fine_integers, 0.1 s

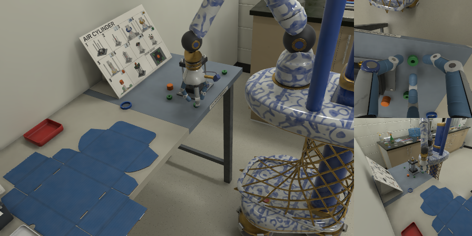R 363 244 857, 0 0 -100, 34 94 0, 42, tips 0 -29 147, 25 15 147, -25 15 146. Base. Camera -215 1106 1580, 49 -62 -61, -82 -56 -10
36287,24443,85689,5477,30919,3,4219,0,-2923,14704,2513,1454,14704,-2497,1479,14638,0,0,0

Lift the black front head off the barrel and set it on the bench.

36626,23977,90265,5487,30937,-25,4259,0,-2932,14702,2523,1470,14699,-2508,1499,14632,6,2,0
